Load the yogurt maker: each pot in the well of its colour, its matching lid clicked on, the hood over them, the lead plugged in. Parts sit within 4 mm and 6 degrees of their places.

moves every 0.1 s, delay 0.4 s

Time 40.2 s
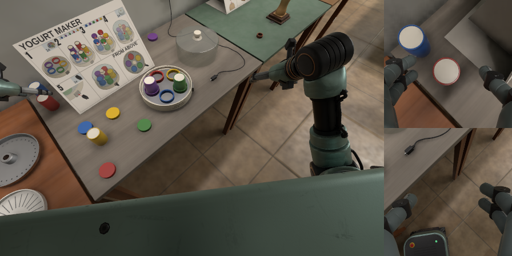C563 R564608352500584554600500501086t500448646i512551647m488551647e595615273 L346634360504584555600500492086t500552646i512449647m488450647e380594257

L499524499i500512500m500512500
L500524499i500512500m500512500
L500517499t500497500i500512500m500512500
L501508499t500490500i500510500m500510500
Lt500494499i500503499m500503499
L501499499t500498500i500503500m500501500
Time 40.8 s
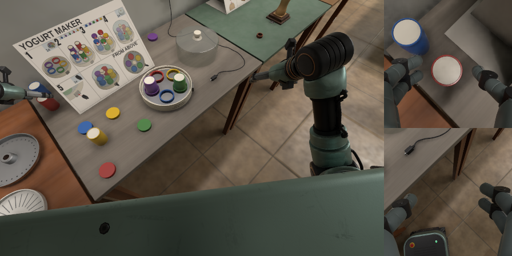C563 R564608352500584554600500501086t500448646i512551647m488551647e595615273 L345640360504584554600500492064t500540646i512459647m488459647e381596258

Lt500497499i500503499m500504499
Lt500489497i500510498m500511498
Lt500481495i500514497m500516497
Lt500480494i500515496m500516496
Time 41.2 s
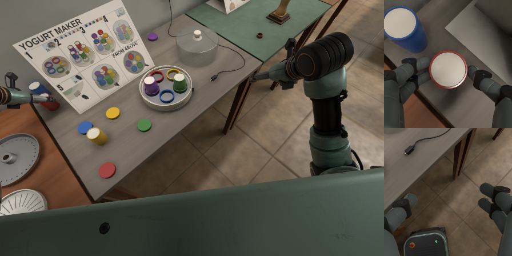C563 R564608352500584554600500501086t500448646i512551647m488551647e595615273 L345645360504584555600500492047t500533646i512470647m488469647e383597258

Lt500480495
Li500514497
Lt500481495
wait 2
L502486497500501500500t500483496i500513497m500514497
L503474494i500512497
L508461488500501500500
L514454482500502500500t500484496m500513497
L521450479501504500500
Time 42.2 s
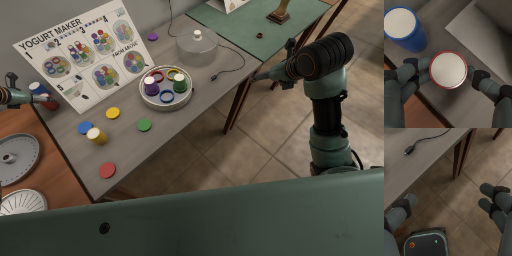C563 R564608352500584554600500501086t500448646i512551647m488551647e595615273 L345645360504584554600500492043t500532645i512472646m488471646e383597259

L528453478500505500500
L535459481500506499500i500511497
L541463488500506499500t500485496
L548469497500506499500
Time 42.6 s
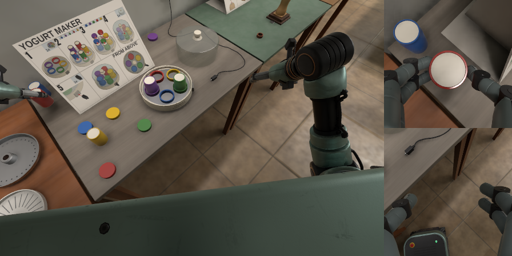C563 R564608351500584554600500501086t500448646i512551647m488551647e595615272 L349631356505584554600501491043t500532645i512472646m488471646e377593251

L552477505500506500500
L552485514500506500500
L551490520500506499500
L551495524500505499500
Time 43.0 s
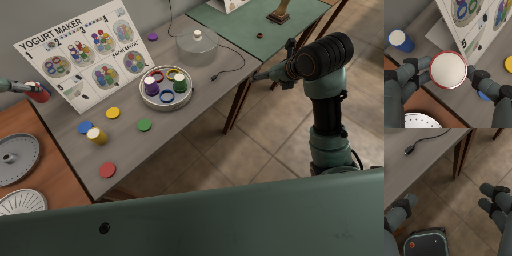C563 R564608352500584554600500501086t500448646i512551647m488551647e595615273 L362614349509584554599501483044t500532645i512472646m488471646e370585241

L550498526500505500500
L550501528500505500500
L547504528500504500500
L548506530500504500500
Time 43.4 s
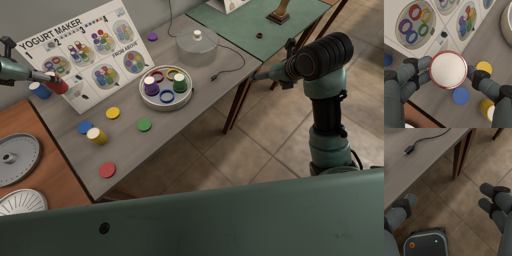C563 R564608352500584554600500501086t500448646i512551647m488551647e594615273 L384607354514584553597500475044t500532645i512472646m488471646e378595252

L546507530500504500500
L546508531501504500500
L545509530501504500500
L546510529501504500500
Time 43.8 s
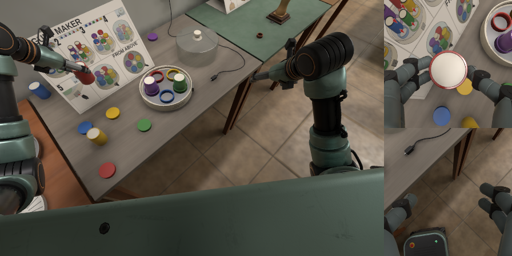C563 R564608351500584554600500501086t500448646i512551647m488551647e594615272 L405608366518584552595500468044t500532645i512472646m488471646e400605271

L547511527500504500500
L548513524500504500500
L547515520501504500500
L547518515501504500500
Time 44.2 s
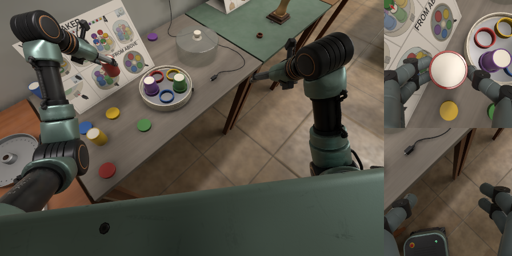C563 R564608351500584554600500501086t500448646i512551647m488551647e594615272 L424612379521584551593500462044t500532645i512472646m488471646e421606283

L544520510501504500500
L533520505501503500500
L520518502
L507509499500501500500
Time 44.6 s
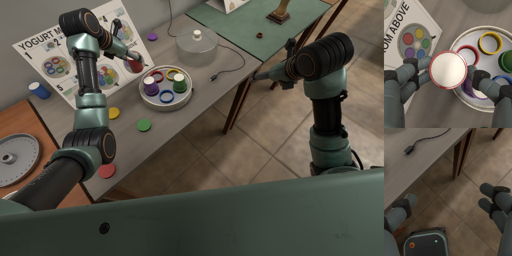C563 R564608351500584554600500501086t500448646i512551647m488551647e594615272 L442618389523584549590500457044t500532645i512472646m488471646e438603290

L501501498
hold
L499498499
L499499499
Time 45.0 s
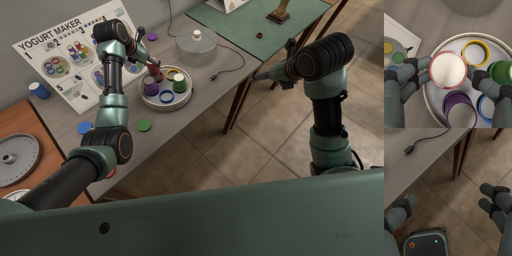C563 R564608351499584554600500501086t500448646i512551647m488551647e594615272 L459628394525584548588500453044t500532645i512472646m488471646e447603289

L498503499
L497507500
L497511499
L498513499
L499513498
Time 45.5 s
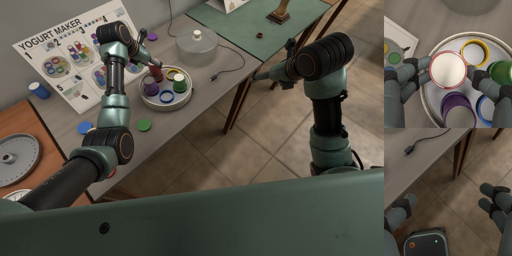C563 R564608351499584554600500501086t500448646i512551647m488551647e594615272 L459628394526584548588500452044t500532645i512472646m488471646e448603290

L500510498
hold
L499500499
hold
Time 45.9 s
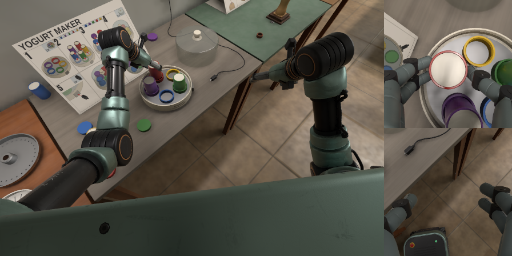C563 R564608351499584554600500501086t500448646i512551647m488551647e594615272 L459633394526584548588500452044t500532645i512472646m488471646e447604289

hold
Lt500488497i500509498m500510498
Lt500496499i500503499m500503499
L499499499t500501500i500499500m500499500
L500498499t500502500i500498500m500498500
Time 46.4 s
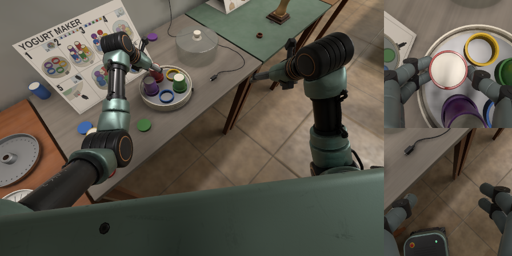C563 R564608351499584554600500501086t500448646i512551647m488551647e594615272 L459636394526584548588500452044t500532645i512472646m488471646e447605288

L500497499t500503500i500497500m500497500
L499495498t500504500i500496500m500496500
L497486496500499500500t500512500i500486500m500487500
L494477491500498500500t500517500i500480500m500481500
L485471482501496500500t500514500m500484500
L475470472500493500500
L466473467500491500500i500496500
L459478466500490500500
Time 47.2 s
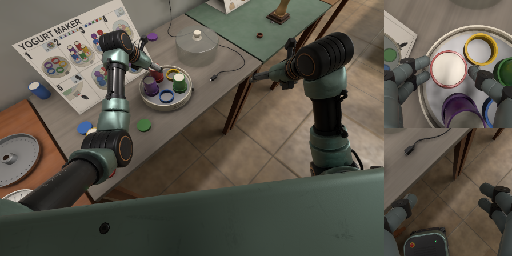C563 R564608351499584554600500501086t500448646i512551647m488551647e594615272 L458635394526584548588500452052t500537645i512468646m488467646e447605288

L454485468500490500500
L451489470500490500500
L449492473500490499500
L448494475500490499500
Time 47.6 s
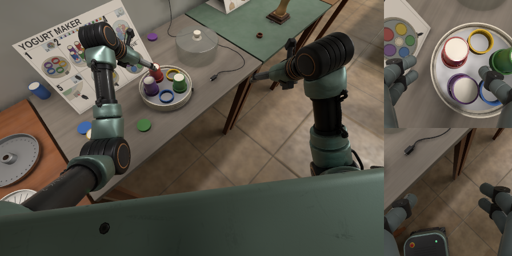C563 R564608351499584554600500501086t500448646i512551647m488551647e594615272 L449622384521584551592501461085t500552645i512450646m488450647e443609284

L448495477500491500500
L448497477500491500500
L448498478500491500500
L447498478500490500500
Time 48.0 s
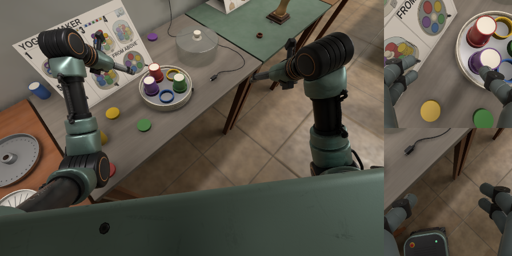C563 R564608351499584554600500501086t500448646i512551647m488551647e594615272 L429617372513583554597501475086t500552645i512449647m488449646e427614276

L447498479500490500500
L447499479500490500500
L448500480500490500500
L446501482500489500500
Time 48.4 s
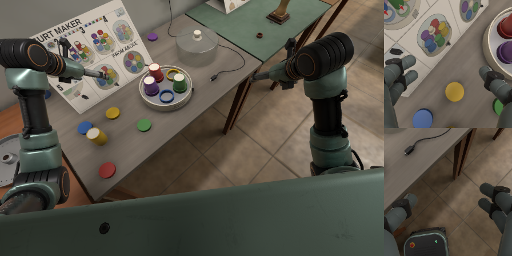C563 R564608352499584554600500501086t500448646i512551647m488551647e594615272 L406616363506583555599500489086t500552645i512449647m488449646e404612265

L447502485500489500500
L447503487500489500500
L446504492500487501500
L446506498500486501500
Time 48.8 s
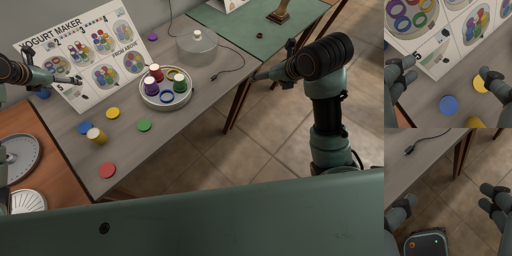C563 R564608352499584554600500501086t500448646i512551647m488551647e595615273 L384616354498583555600500504086t500552645i512449647m488449646e383602250

L447509508501485500500
L450512517501484500500
L457515528500483501500
L467516536500484501500
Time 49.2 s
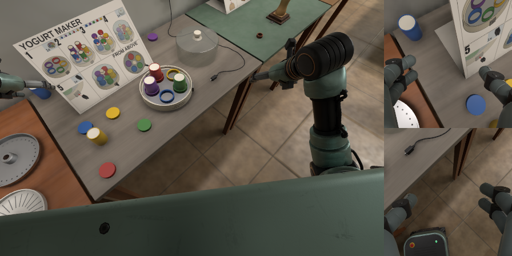C563 R564608352500584554600500501086t500448646i512551647m488551647e595615273 L360617350488583554598500521086t500552645i512449647m488449646e373590241

L478516540500486501500
L487515540500487502500
L494515534500490502500
L499514524501493501500
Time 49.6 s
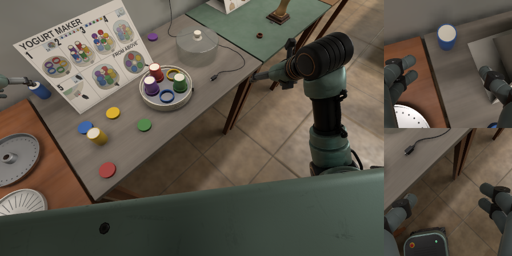C563 R564608352500584554600500501086t500448646i512551647m488551647e595615273 L338623356477583551590499543086t500552645i512449647m488449646e378593254

L500510514501496501500
L501504505
L502500500500500501500
L502499499
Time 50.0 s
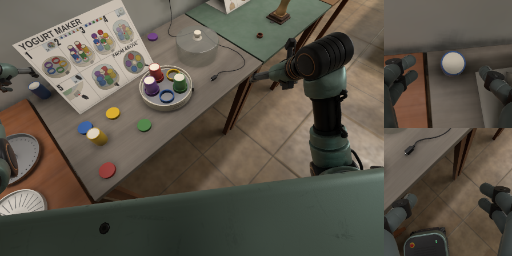C563 R564608351500584554600500501086t500448646i512551647m488551647e594615272 L330630372468583545581500558086t500552645i512449647m488449646e389590276

Lt500497500i500501500m500501500
L502506500t500488500i500509500m500510500
L503518500t500486500i500512500m500512500
L503525500t500490500i500512500m500512500
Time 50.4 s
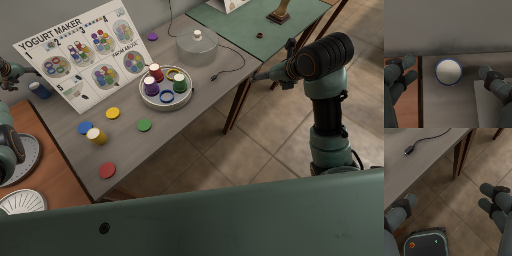C563 R564608351500584554600500501086t500448646i512551647m488551647e595615272 L330633376466583544579500561086t500552645i512449647m488449646e392587281

L502523499i500512500m500512500
L502515499t500496500i500512500m500512500
L501507499t500493500i500506500m500506500
Li500503499
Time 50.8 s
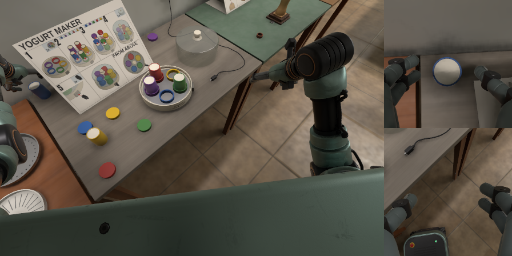C563 R564608351500584554600500501086t500448646i512551647m488551647e595615272 L331637376466583544579500561071t500543645i512455647m488456646e393588282

Lt500488498i500506499m500507499
Lt500483495i500511497m500512497
Li500512498m500513497
Lt500481495i500516497m500517496
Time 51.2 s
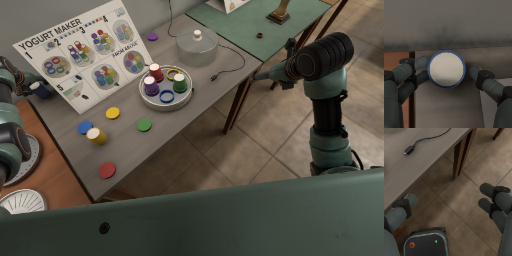C563 R564608351500584554600500501086t500448646i512551647m488551647e595615272 L331645376466583544579500561052t500537645i512468647m488468647e394588283

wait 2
L502493496
L504485492500501500500t500482495
L507480484500503500500
L511478475500504500500i500513497m500515497
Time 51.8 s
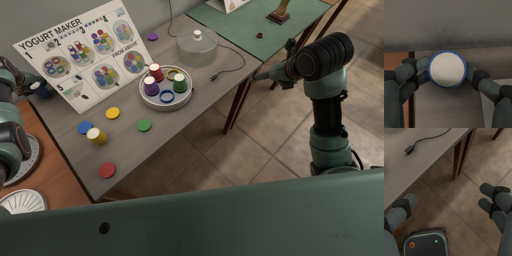C563 R564608351500584554600500501086t500448646i512551647m488551647e595615272 L331645376466583544579500561044t500530645i512470646m488470646e394587284

L514478470500505500500t500483496m500514497
L518477466501506500500i500512497
L524476462500507500500
L530476461500508500500t500484496
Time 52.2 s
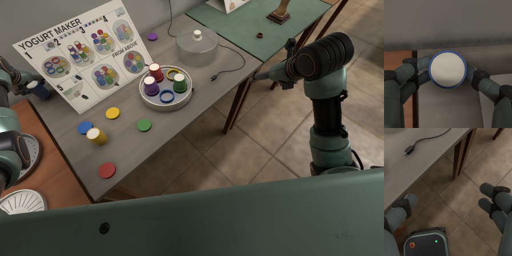C563 R564608351500584554600500501086t500448646i512551647m488551647e595615272 L332641373466583545580500560043t500531645i512471646m488470646e392592278

L534476464500509499500m500513497
L540478469500509499500
L543480475500509499500
L548482483500509499500t500485496i500511497
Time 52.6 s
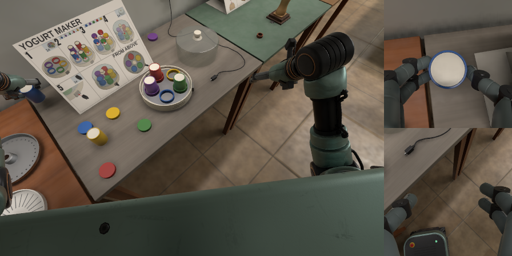C563 R564608351500584554600500501086t500448646i512551647m488551647e595615272 L340632360470582548585501553044t500531645i512471646m488470646e384599258

L550484491499509500500
L550487502499509500500m500512497
L550490510500509499500
L549494518500508499500
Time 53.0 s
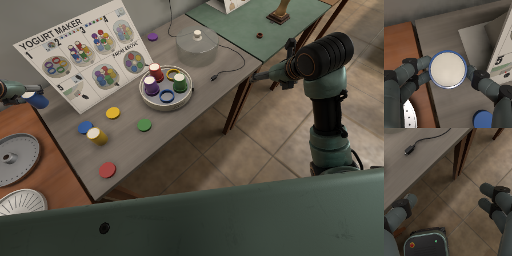C563 R564608352500584554600500501086t500448646i512551647m488551647e595615273 L356623347476582551591500542044t500531645i512471646m488470646e375593240

L547498522500507500500
L546500525500506500500
L542500524500504500500
L533500520
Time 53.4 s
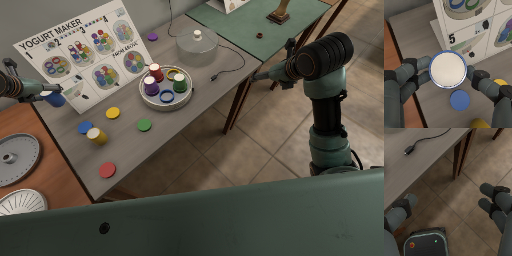C563 R564608352500584554600500501086t500448646i512551647m488551647e594615273 L377618347483583554596500529044t500531645i512471646m488470646e380600243

L523500514501501500500
L512500506
hold
hold
